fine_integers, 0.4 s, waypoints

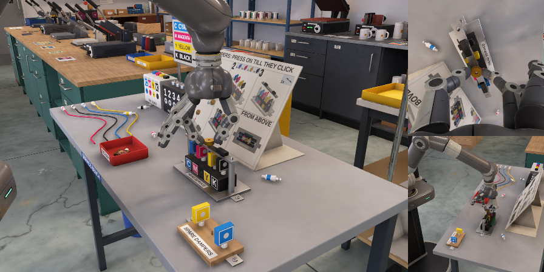R 586 255 998, 0 0 -100, -100 1 0, 22, tips 0 -23 175, 30 114 165, 0 22 178, -30 115 165. Camera 463 -561 1332, 12 92 -37, 99 -14 -2
58557,25498,99829,-22134,22292,-37,2169,0,-2285,17547,3034,11416,16528,0,2214,17800,-3034,11486,16458

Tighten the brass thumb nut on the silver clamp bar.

58549,25497,99898,-11782,29136,-20,722,0,-1405,17245,3034,10131,17356,0,649,17244,-3034,10174,17310
